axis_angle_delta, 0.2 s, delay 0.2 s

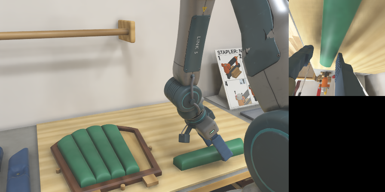R 444 -48 48, 31 -51 -80, 93 33 15, 64. Base. Camera -205 245 446, 94 -11 -34, -11 -99 0

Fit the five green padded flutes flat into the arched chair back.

position: -0.1 0.0 -0.3; rotation: 0.87 0.06 0.49 0.1
base: 0.0 0.0 0.0
